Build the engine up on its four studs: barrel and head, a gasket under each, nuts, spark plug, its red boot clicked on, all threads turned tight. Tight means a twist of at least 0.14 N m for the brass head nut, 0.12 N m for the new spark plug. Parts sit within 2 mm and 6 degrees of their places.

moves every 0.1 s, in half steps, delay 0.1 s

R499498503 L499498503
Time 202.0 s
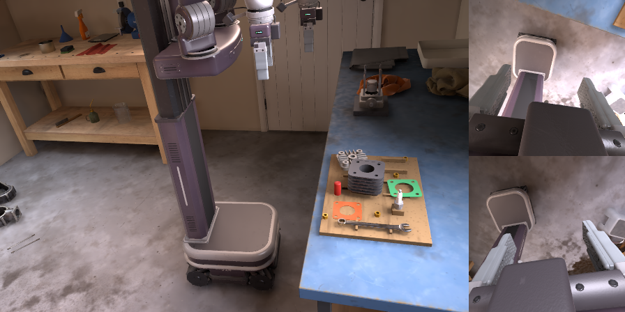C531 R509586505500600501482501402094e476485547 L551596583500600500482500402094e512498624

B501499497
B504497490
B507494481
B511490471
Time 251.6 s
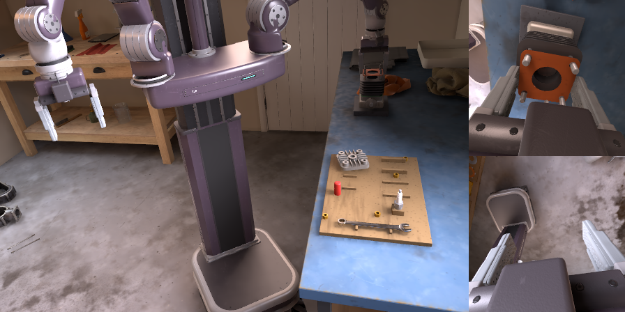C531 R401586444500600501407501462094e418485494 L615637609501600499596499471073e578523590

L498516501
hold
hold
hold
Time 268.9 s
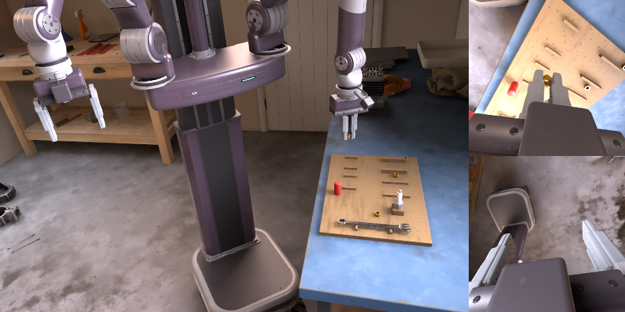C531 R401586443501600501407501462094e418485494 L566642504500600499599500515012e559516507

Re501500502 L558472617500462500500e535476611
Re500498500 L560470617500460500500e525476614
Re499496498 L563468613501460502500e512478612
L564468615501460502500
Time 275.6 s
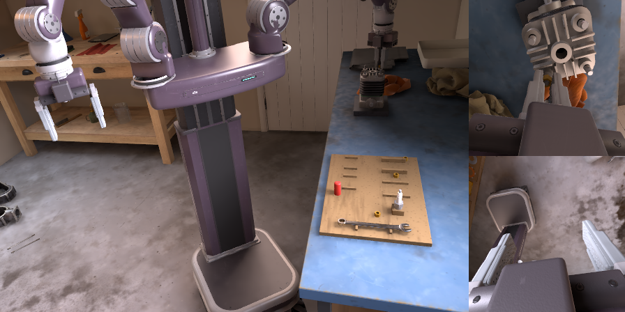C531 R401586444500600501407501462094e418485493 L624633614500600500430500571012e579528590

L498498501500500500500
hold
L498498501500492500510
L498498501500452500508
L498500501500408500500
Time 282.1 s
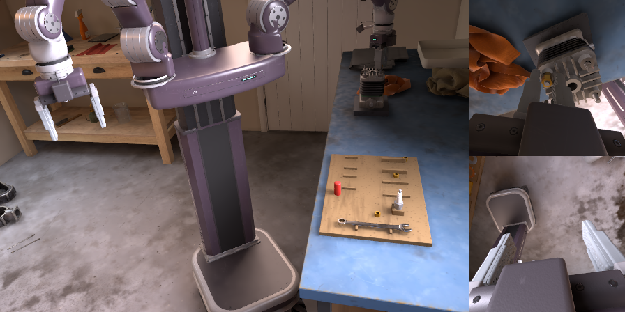C531 R401586444500600501407501462094e418485493 L624634614500600500432500427020e579529590

L497498499500380500500
L497498499500380500500
L498496501500380500500
L500498500500380500500
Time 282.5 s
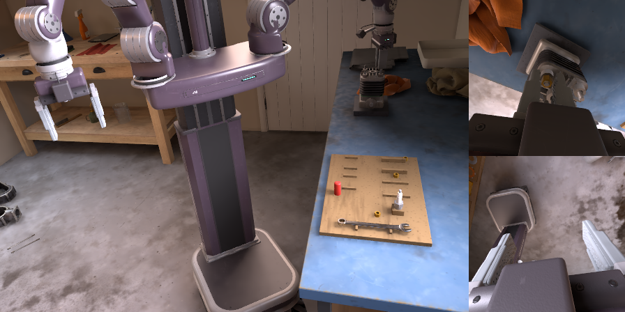C531 R401586444500600501407501462094e418485493 L624634614500600500512500401020e579529590

L499498498500380500500
L497498499500380500500
L497496499500380500500
L497498499500380500500
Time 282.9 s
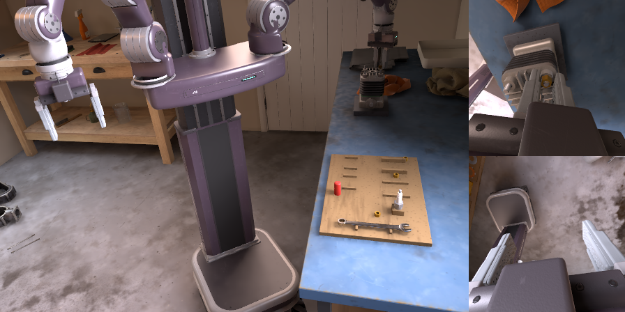C531 R401586444500600501407501462094e418485493 L624634614500600500584500445020e579529590

L499498498500380500500
L500498500500380500500
L498498501500382500500
L497498499500382500500
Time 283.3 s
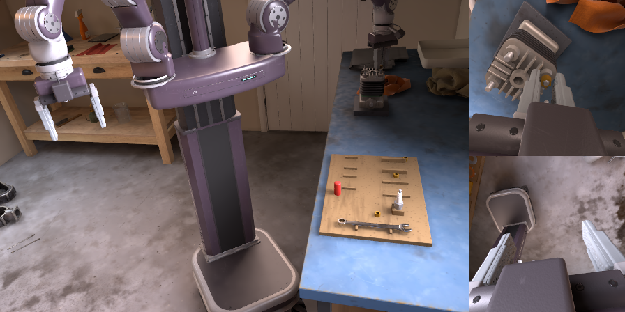C531 R401586444500600501407501462094e418485493 L624634614500600500596500529020e579529590

L497498499502380499500
L497498499502396499480
L497498499500478500500
L499498498500564500500
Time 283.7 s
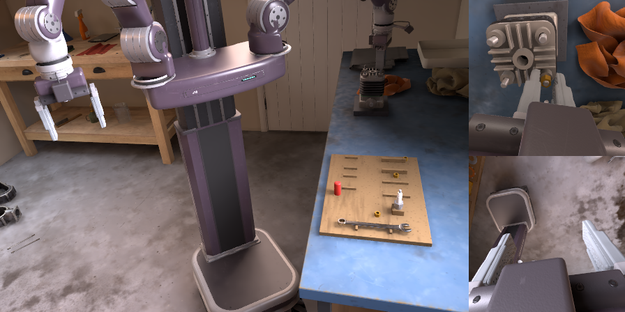C531 R401586444500600501407501462094e418485493 L624634614501600500543499590015e579529590

L500498500500610500500
L500498500500620500500
L500498500500620500500
L500498500500620500500
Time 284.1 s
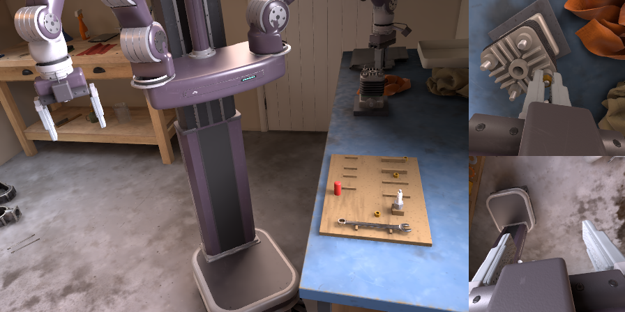C531 R401586444500600501407501462094e418485493 L624634614500600500588500547012e579529590

L500498500500620500500
L500498500500620500500
L498498501500620500500
L498498501500620500500
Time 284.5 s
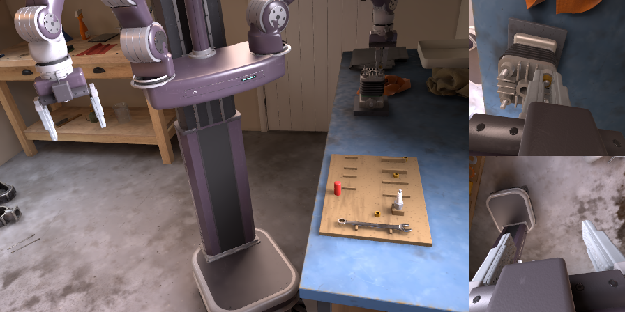C531 R401586444500600501407501462094e418485493 L624634614500600500593500463012e579529590

L498498501500620500500
L498498501500620500500
L498498501500620500500
L498498501500620500500
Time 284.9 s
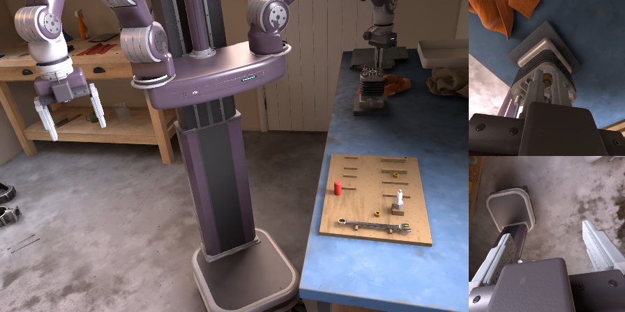C531 R401586444500600501407501462094e418485493 L624634614500600500531500405012e579529590

L498498501500618500500
L498498501500618500500
L498498501500620500500
L498498501500620500500
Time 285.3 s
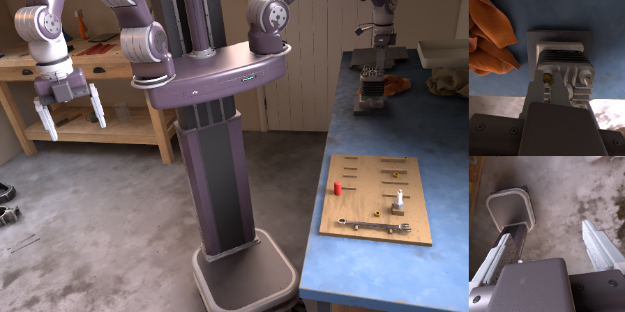C531 R401586444500600501407501462094e418485493 L624634614500600500448500415012e579530590

L498498501500620500500
L498498501500620500500
Re500500500 L498498501500620500500e505494502
L498498501500620500500
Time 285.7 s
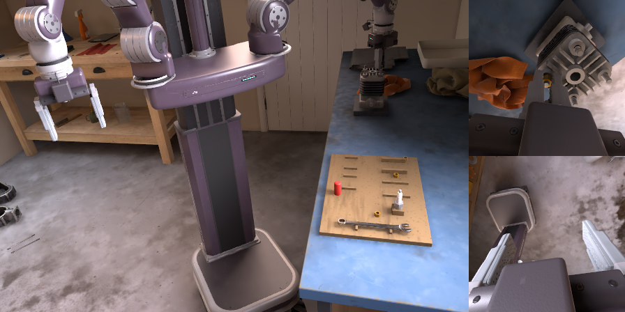C531 R401586444500600501407501462094e418485493 L624634614500600500401500486012e579530590

L498498501500620500500
L498498501500612500500
L498498501500570500500
L498498501500526500500
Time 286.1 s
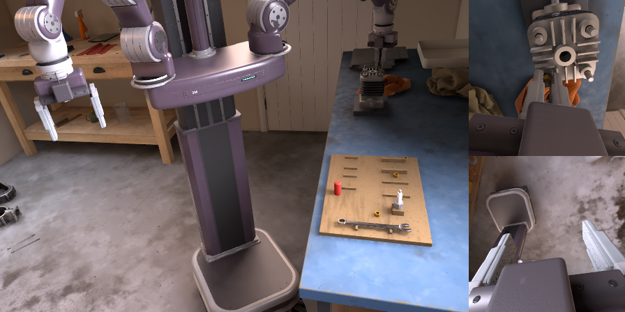C531 R401586444500600501407501462094e418485493 L624634614500600500424500565012e579529590

hold
hold
L500498500500452500510
L500498500500404500508
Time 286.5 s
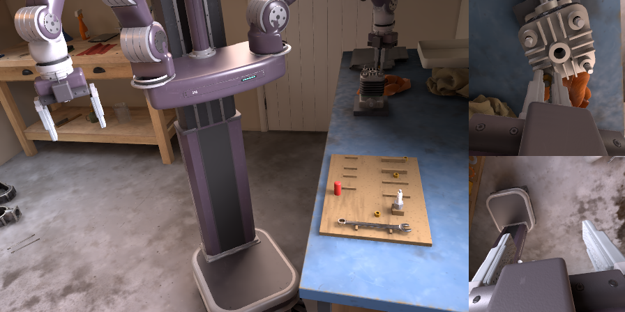C531 R401586444500600501407501462094e418485493 L624634614500600500432500574012e579529590

L498498501500382500500
L497500499500380500500
L497498499500380500500
L499498498500380500500
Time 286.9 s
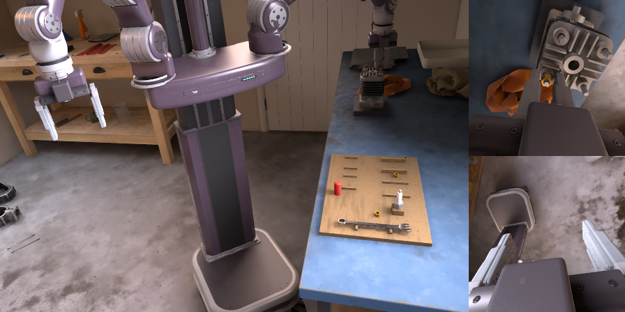C531 R401586444500600501407501462094e418485493 L624634614500600500400500506020e579529590

L497498499500380500500
L497498499500380500500
L497498499500380500500
L499498498501380502500
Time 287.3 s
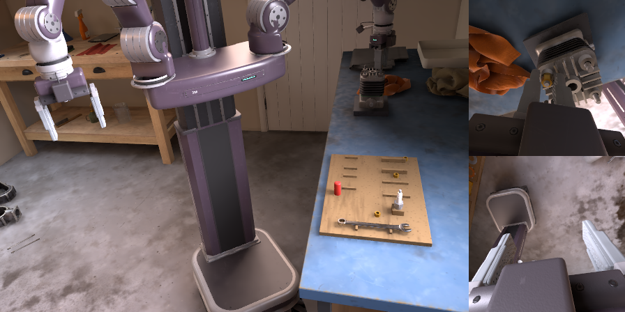C531 R401586444500600501407501462094e418485493 L624634614501600500431500427020e579529590

L499498498501380502500
L497498499500380500500
L498498501499380498500
L498496501500380500500
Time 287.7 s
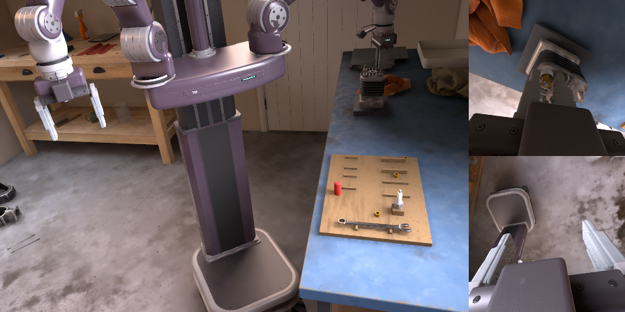C531 R401586444500600501407501462094e418485493 L624634614500600500512500401020e579529590

L497496499500382500500
L499498498500382500500
L500498500500380500500
L500498500500380500500
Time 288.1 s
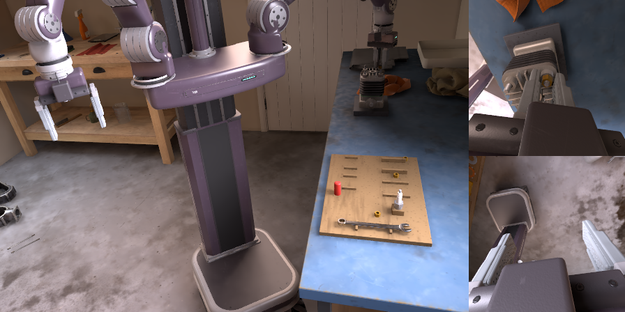C531 R401586444500600501407501462094e418485493 L624634614500600500583500445020e579529590

L497498499500380500500
L497498499500380500500
L497498499502380499500
L497498499502380499500
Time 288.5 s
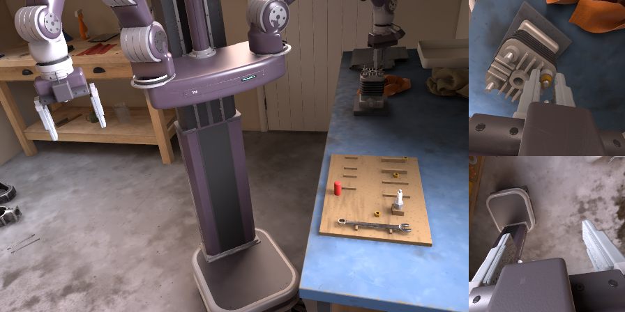C531 R401586444500600501407501462094e418485493 L624634614500600500596500529020e579529590

L499498498500380500500
L498498501500396500480
L498498501500478500500
L498498501499566498500
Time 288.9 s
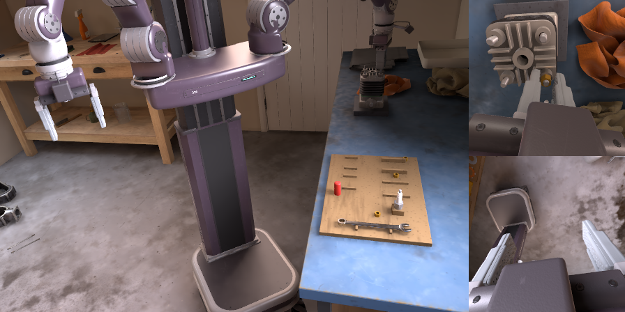C531 R401586444500600501407501462094e418485493 L624634614500600500543500590013e579529590

L500498500499610498500
L500498500500620500500
L500498500500620500500
L500498500500620500500
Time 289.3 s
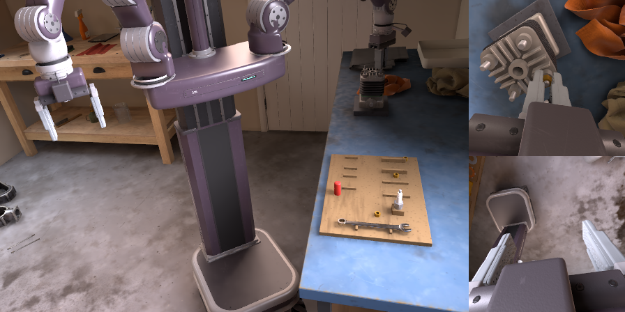C531 R401586444500600501407501462094e418485493 L624634614500600500588500547012e579529590

L500498500500620500500
L500498500500620500500
L498498501499620498500
L498498501499620498500
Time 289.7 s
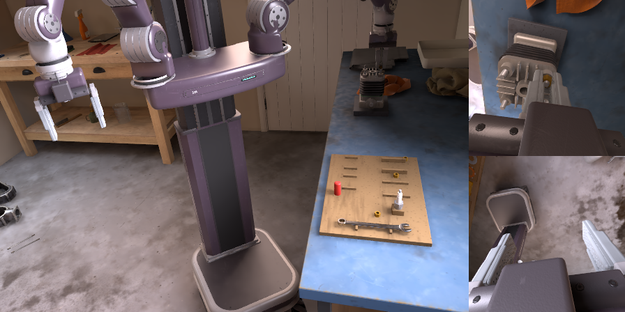C531 R401586444500600501407501462094e418485493 L624634614500600500593500463012e579530590

L498498501500620500500
L498498501500620500500
L498498501502620499500
L498498501502618499500
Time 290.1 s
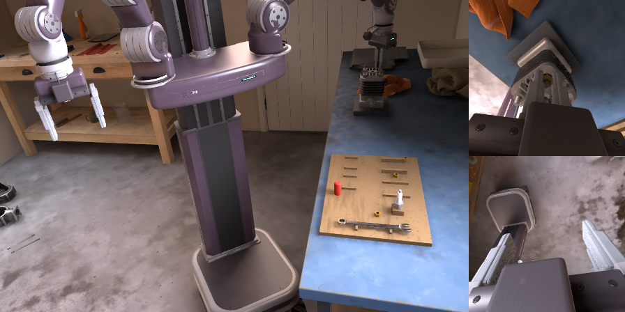C531 R401586444500600501407501462094e418485493 L624634614500600499531499405012e579530590

L498498501500618500500
L498498501500620500500
L498498501500620500500
L498498501500620500500
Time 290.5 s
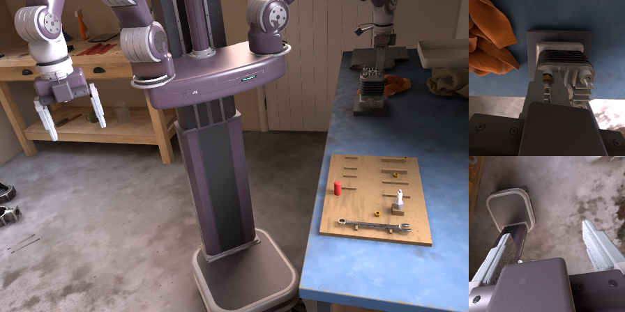C531 R401586444500600501407501462094e418485493 L624634614500600500447500415012e579530590

L498498501500620500500
L498498501500620500500
Re501500502 L498498501500620500500e505494502
L498498501500620500500
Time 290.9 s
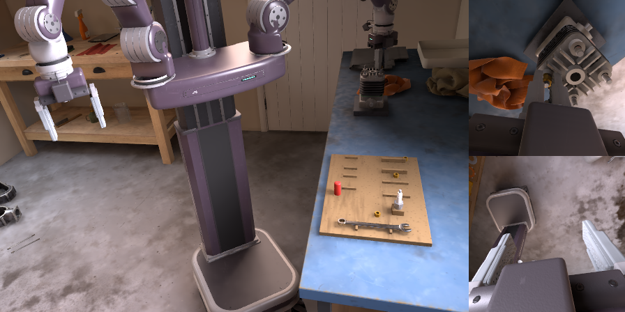C531 R401586444500600501407501462094e418485493 L624634614500600500401500486012e579530590

L498498501499620498500
L498498501499612498500
L498498501500570500500
L500498500500526500500
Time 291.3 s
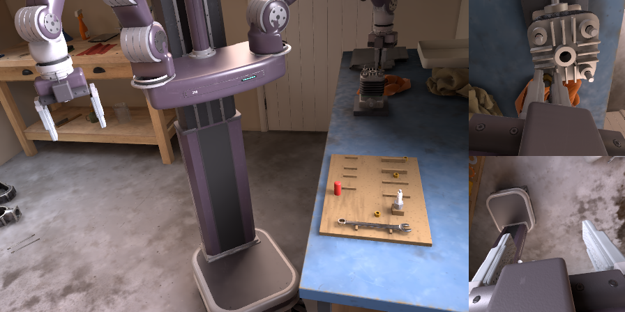C531 R401586444500600501407501462094e418485493 L624634614500600500424500565012e579529590

hold
hold
L498498501502452499510
L498498501502404499508
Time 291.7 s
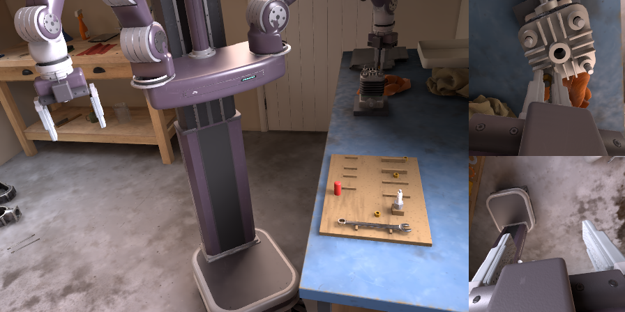C531 R401586444500600501407501462094e418485493 L624634614500600500432500574012e579529590

L498498501500382500500
L497498499500380500500
L497498499500380500500
L499498498500380500500
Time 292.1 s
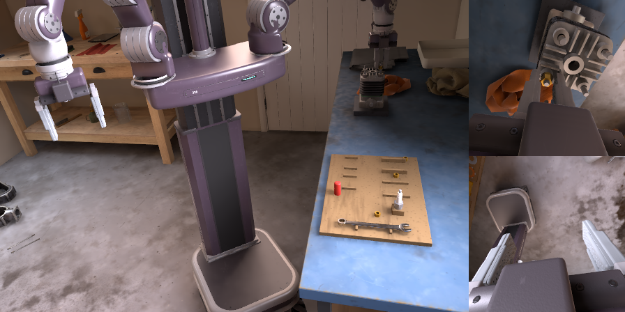C531 R401586444500600501407501462094e418485493 L624634614500600500400500506020e579529590

L499498498500380500500
L497498499500380500500
L497498499500380500500
L497498499500380500500
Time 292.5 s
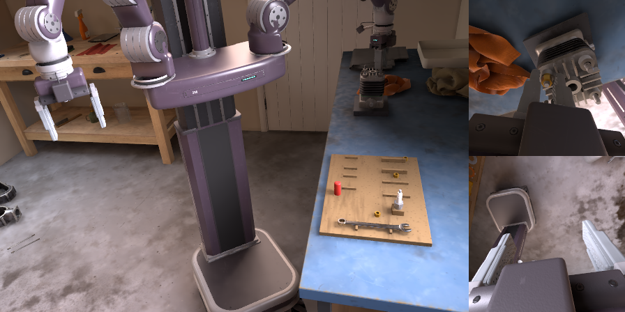C531 R401586444500600501407501462094e418485493 L624634614500600500431500427020e579529590

L499498498500380500500
L500498500500380500500
L498498501500382500500
L497498499500382500500
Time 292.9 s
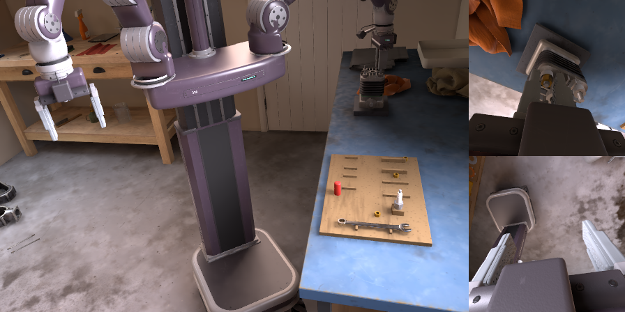C531 R401586444500600501407501462094e418485493 L624634614500600500512500401020e579529590

L497498499500380500500
L499498498500380500500
L500498500500380500500
L498498501500380500500
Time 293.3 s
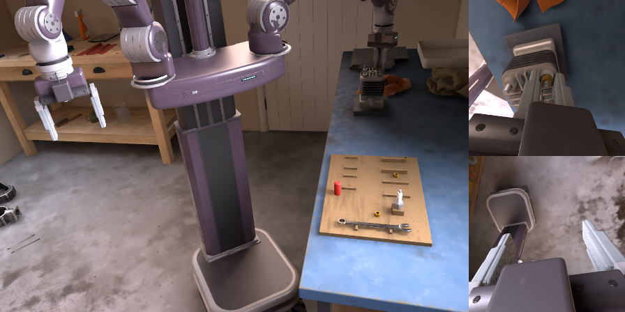C531 R401586444500600501407501462094e418485493 L624634614500600500584500445020e579529590

L498498501500380500500
L497496499502380499500
L499498498502380499500
L499498498499380498500
